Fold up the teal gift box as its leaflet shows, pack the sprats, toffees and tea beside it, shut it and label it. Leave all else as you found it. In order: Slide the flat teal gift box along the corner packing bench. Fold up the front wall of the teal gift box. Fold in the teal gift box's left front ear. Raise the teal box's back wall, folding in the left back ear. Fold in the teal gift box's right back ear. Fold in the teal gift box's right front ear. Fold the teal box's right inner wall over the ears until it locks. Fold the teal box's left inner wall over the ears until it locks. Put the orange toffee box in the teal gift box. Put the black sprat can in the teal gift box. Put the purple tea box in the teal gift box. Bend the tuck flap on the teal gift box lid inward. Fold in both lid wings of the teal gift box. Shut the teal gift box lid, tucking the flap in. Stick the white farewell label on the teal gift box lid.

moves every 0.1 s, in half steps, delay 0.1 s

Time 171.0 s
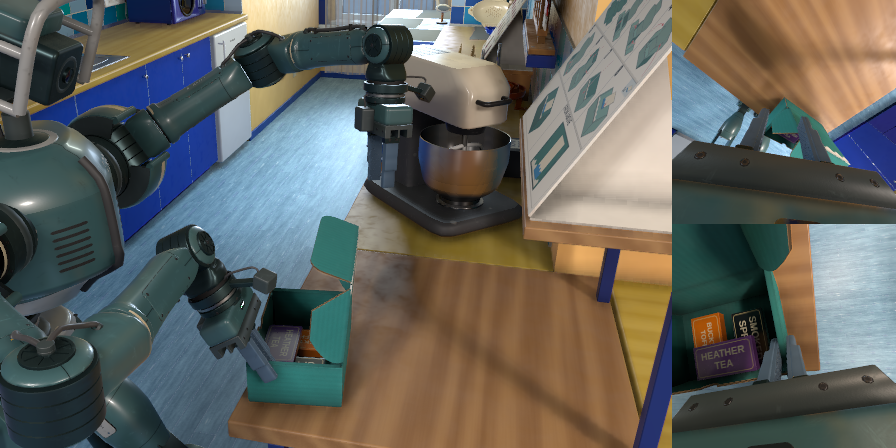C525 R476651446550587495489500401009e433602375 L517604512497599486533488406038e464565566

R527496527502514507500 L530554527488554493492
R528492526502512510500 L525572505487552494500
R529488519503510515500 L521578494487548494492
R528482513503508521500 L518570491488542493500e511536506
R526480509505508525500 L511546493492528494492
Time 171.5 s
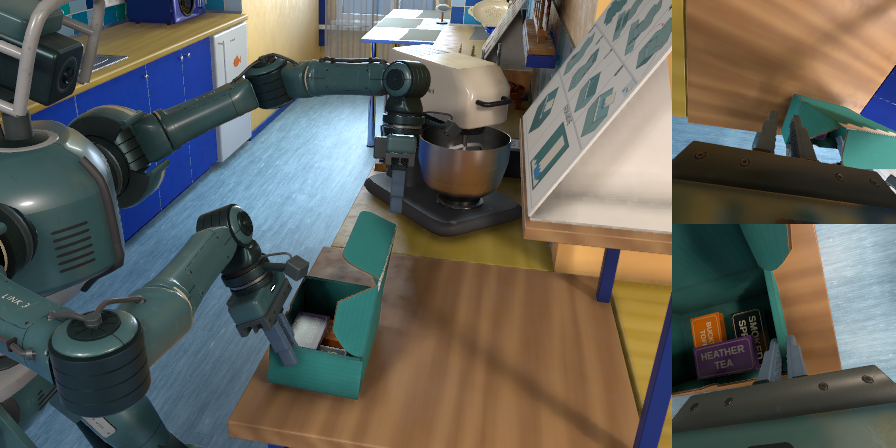C525 R484649452539591491478500402009e441601384 L524621517494597477486476404018e467577572

R525478505507506526500 L505522497497514497500
R521478499507502526500 L503508500498506499496
R518478497508500525500
R517482496506500524500 L499500502500500500497
R515484497506502521500
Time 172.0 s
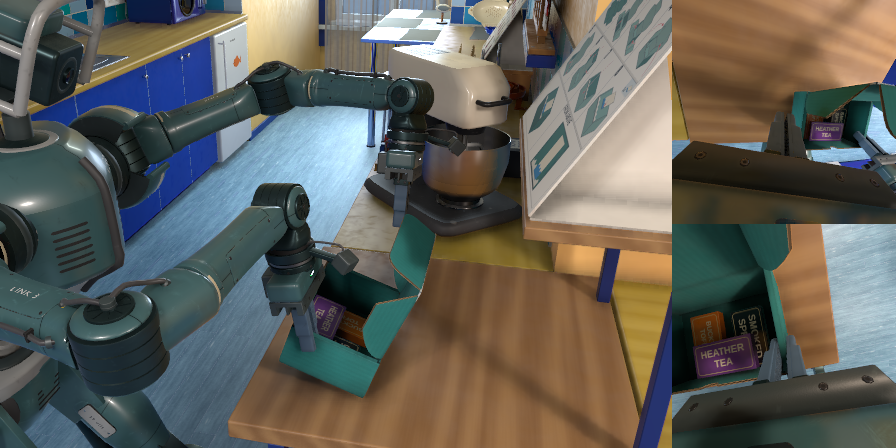C525 R489644453515599496475500403009e444599390 L526625516494597475476474406000e468580572

R514486496506502521500
R515486494506500518500
R512490495504500514500
R510492498502500510500
R504494501502500504500
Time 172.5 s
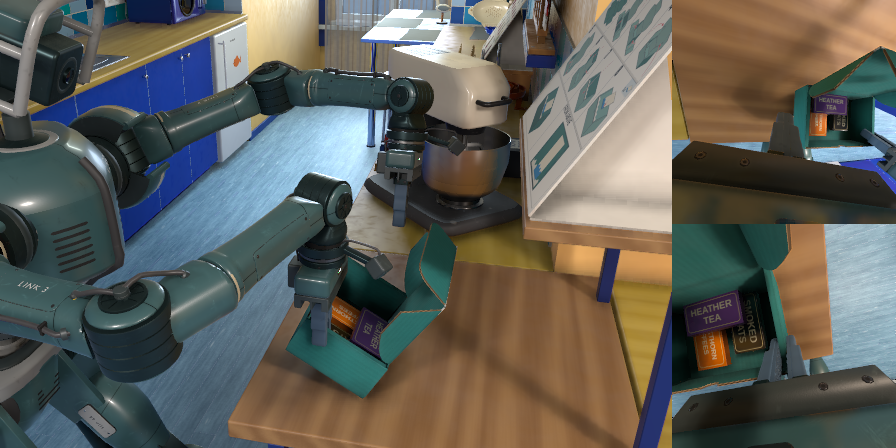C525 R493641452498600501475500403009e446598394 L525625516494597475476474406000e468580572

R502498501
hold
hold
R497502500499500494500
R490506502499500489500
R485510503497500482500
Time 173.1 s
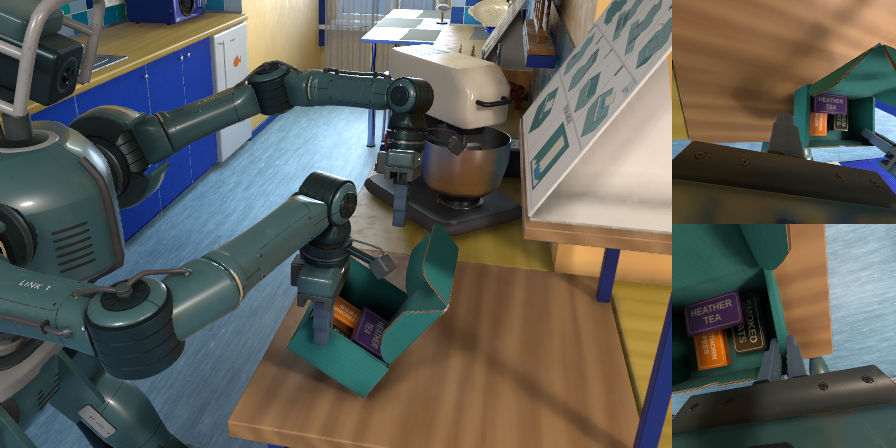C525 R493641452498600501475500403009e447598395 L525625516494597475476474406000e468580572

R482512503495500475500
R481516505493500471500
R479518506493500471500
R482520506493500471500
R482520506493500471500
